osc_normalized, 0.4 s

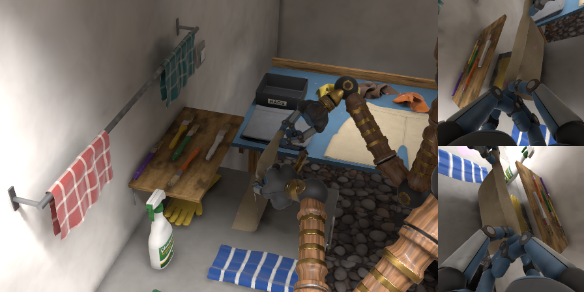R 569 -293 1123, 62 61 -50, 70 -71 0, 0, tips 0 -4 174, -27 0 110, 0 12 179, 15 0 140. L 573 -59 1122, 61 -61 -50, -71 -71 0, 0, tips 0 5 175, -27 0 110, 0 -14 180, 12 0 140. Base. Camera 279 1205 2206, 27 -76 -59, -95 -32 -1

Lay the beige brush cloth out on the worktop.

[-0.172, 0.001, -0.182, -0.046, 0.046, 0.000, 1.00, 0.000, 0.000, 0.000, 0.000, 0.000, 0.000, 0.000, 0.000, 0.000, 0.000, 0.000, 0.000, -0.169, 0.004, -0.181, 0.043, 0.031, -0.008, 1.00, 0.000, 0.000, 0.000, 0.000, 0.000, 0.000, 0.000, 0.000, 0.000, 0.000, 0.000, 0.000, 0.000, 0.000, 0.000]
